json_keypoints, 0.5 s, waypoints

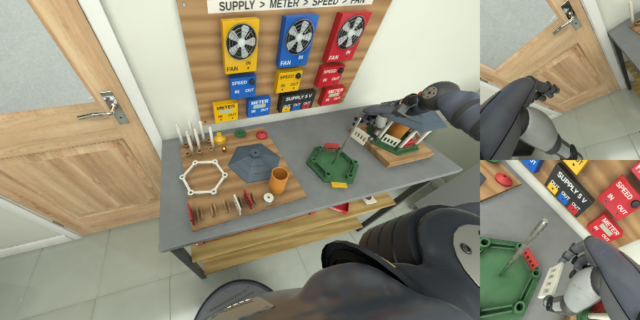R 405 -672 161, 0 0 -100, 100 1 0, 36, tips 15 11 125, 16 82 126, 6 44 68, -10 41 61, -22 40 55. L 421 339 313, 0 0 -100, -100 0 0, 96, tips 15 12 123, 21 -106 124, 4 -106 125, -13 -107 122, -28 -104 102. Base. Camera 121 -32 601, 59 -27 -76, -41 -91 0
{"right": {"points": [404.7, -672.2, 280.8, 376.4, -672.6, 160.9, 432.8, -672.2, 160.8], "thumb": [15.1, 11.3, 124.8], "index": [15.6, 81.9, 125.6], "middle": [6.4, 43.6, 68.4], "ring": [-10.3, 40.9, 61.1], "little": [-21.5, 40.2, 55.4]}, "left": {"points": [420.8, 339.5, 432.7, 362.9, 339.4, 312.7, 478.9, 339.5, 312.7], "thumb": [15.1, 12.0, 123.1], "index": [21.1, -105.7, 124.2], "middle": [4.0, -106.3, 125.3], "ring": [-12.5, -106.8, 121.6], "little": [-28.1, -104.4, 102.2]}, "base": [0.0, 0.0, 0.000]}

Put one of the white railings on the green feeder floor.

{"right": {"points": [403.7, -673.2, 207.3, 382.9, -673.6, 87.3, 424.5, -673.4, 87.3], "thumb": [15.7, 15.8, 124.7], "index": [15.0, 78.5, 125.3], "middle": [6.3, 43.6, 68.3], "ring": [-10.5, 41.2, 60.8], "little": [-21.1, 40.2, 55.3]}, "left": {"points": [420.6, 339.7, 432.0, 362.7, 339.7, 312.0, 478.7, 339.7, 312.1]}, "base": [-0.2, 0.0, 0.000]}
